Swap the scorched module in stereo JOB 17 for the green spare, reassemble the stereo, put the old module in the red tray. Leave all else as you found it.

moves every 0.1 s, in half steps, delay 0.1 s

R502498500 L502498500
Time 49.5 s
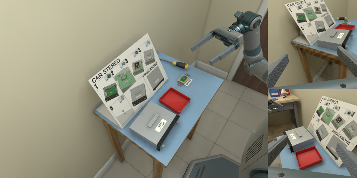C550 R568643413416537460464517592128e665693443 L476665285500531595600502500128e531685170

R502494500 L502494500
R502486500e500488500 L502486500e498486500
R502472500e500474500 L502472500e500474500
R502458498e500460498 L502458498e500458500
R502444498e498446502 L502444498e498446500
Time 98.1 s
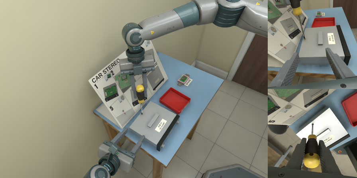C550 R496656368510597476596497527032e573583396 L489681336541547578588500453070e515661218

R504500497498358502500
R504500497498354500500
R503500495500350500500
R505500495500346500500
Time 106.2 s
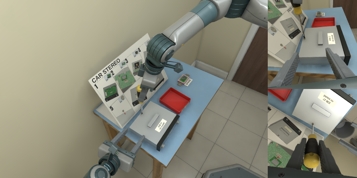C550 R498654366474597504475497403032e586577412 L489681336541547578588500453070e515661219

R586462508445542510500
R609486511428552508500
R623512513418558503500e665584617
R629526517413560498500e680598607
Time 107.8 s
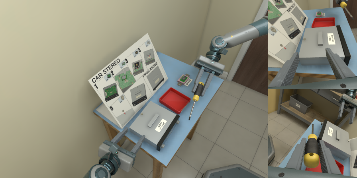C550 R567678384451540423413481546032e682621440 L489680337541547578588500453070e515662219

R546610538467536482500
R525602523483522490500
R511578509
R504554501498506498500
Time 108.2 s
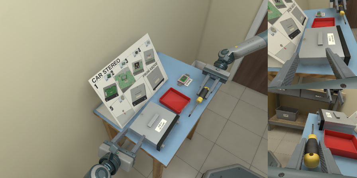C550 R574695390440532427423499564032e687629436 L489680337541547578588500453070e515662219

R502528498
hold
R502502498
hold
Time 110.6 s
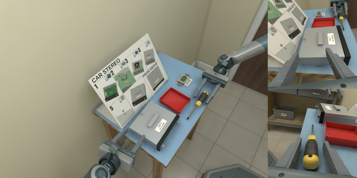C550 R574698390439533428424501565056e687630436 L489680337541547578588500453070e515662219

R479410495525500478500
R468422490532502471500
R460440487536506467500
R453458484536510469503
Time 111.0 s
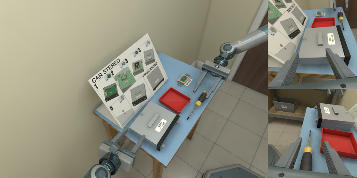C550 R570686389444551435424501565056e685616440 L489680337541547578588500453070e515662219

R449470481535514473500e425436524
R446478477531518478507
R446482473526520484500
R443484469523524489505
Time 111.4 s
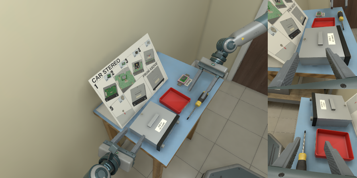C550 R562682385448569450430499571063e673606444 L489680337541547578588500453070e515661219

R443484465517526494500
R440484460514532496508
R433484455512536500500
R422484448508544501510
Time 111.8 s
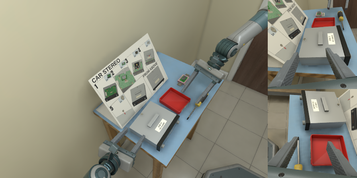C550 R553680379444575464441494581076e661606444 L489680337541547578588500453070e515661219

R407480440506554501500e374570479
R395478438500568500508e344580463
R384478435496578499500e315580445
R382478437491588493504e294572423
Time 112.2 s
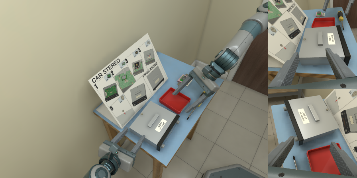C550 R537678370437576485469493595094e639617440 L489680337541547578588500453070e515661219

R383480443488596487500e283560403
R388486451486602484500e284546382
R395496458487606482500e294536365
R408510464489600481500
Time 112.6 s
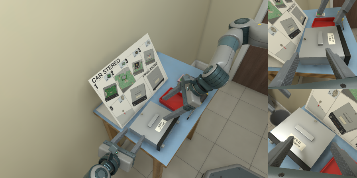C550 R517676361445582515528501596098e606625423 L489681336541547578588500453070e515661219

R427530472494586485500
R451538482496564488500
R477532491
R492516499500518498500
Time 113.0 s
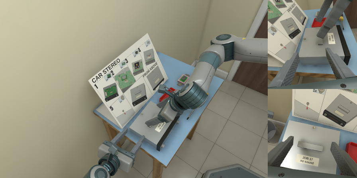C550 R509681358457586530557500582098e588630406 L489681336541547578588500453070e515661219

hold
hold
hold
hold
hold
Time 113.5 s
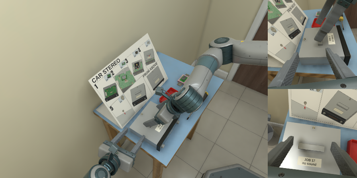C550 R508682358458585531559500581098e588631405 L489681336541547578588500453070e515661219

hold
R504500501
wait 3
R502518502
R502534502
R505544503
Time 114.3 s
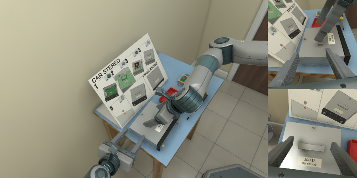C550 R508683358458585531559500581098e588632404 L489680336541547578588500453070e515662219

R504540501
R502526502
hold
hold
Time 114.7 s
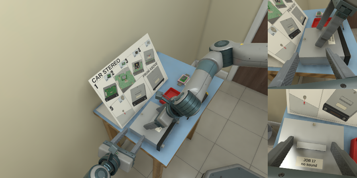C550 R509689358458585531559500581098e589635404 L489681336541547578588500453070e515661219

hold
R504498499498500498460
R504498499498500498460
R504498501500500500460
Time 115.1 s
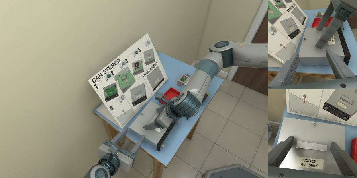C550 R509690358459586530559500581080e589635404 L489680336541547578588500453070e515661219

R502498502500500500490
R502496502500500500490
R502486500500500500490
R502476500
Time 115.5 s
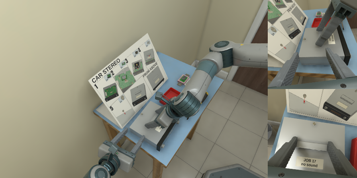C550 R509690358459586530559500581079e589635404 L489680336541547578588500453070e515662219

R502466500
R502464500
R502470500
hold
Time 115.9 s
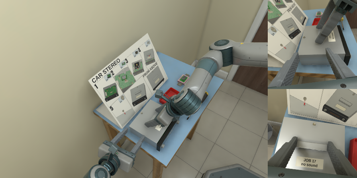C550 R509685358459586530559500581079e588633405 L489680336541547578588500453070e515661219

hold
hold
hold
R519480522500490500500
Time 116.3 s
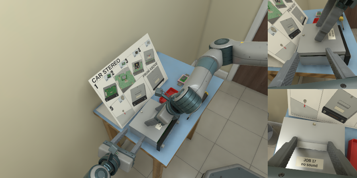C550 R508684358459586530559500581079e588632405 L489681336541547578588500453070e515661219

R536466543500482500500
R559466575500470500500e586466595
R575478593500462500500e618466611
R585490603500458500500e643466618
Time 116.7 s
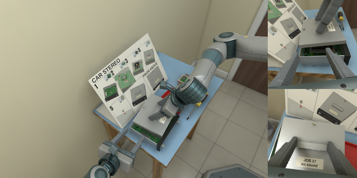C550 R515680367455586525548500588079e599628417 L489680336541547578588500453070e515661219

R589494607500456500500
R592496609500456500500
R592496609500454500500
R592496609500454500500
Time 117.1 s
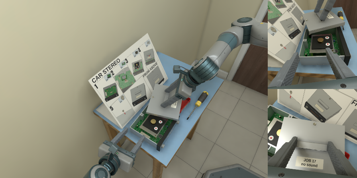C550 R529680385450586513525500597079e624623434 L489681336541547578588500453070e515662219

R592498609500454500500e674450559
R592496609500454500500e668446546
R592496611500454500500e660444533
R592496611500456500500e648450520
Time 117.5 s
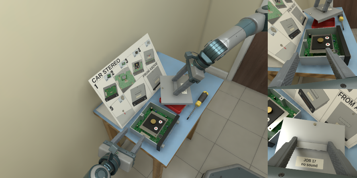C550 R543680402449586500500500600079e651615442 L489680336541547578588500453070e515662219

R592496611500456500500e635454510
R588496611500454502500e619462502
R580496614500452502500e599464499
R563496621500448502500e562476498
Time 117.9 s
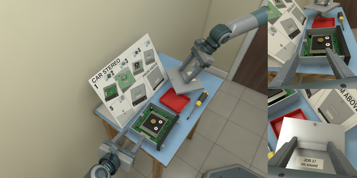C550 R556680420451586487475501597079e672608444 L489680337541547578588500453070e515661219

R541496624502446500500
R505496622502444500500
R472496619502444500500
R442496609502448502500
